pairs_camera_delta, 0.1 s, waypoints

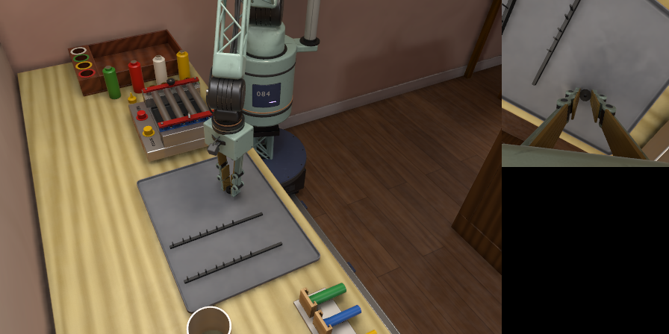R -63 58 1327, -1 73 68, -76 -45 47, 28. Base. Camera 980, 0 -73 -68

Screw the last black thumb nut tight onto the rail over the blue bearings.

position x=+0 y=-15 z=-14 rotation rx=+0.0 ry=+0.6 rz=+0.6 grip=-11 | base forward=+0 left=+0 turn_left=+0.0
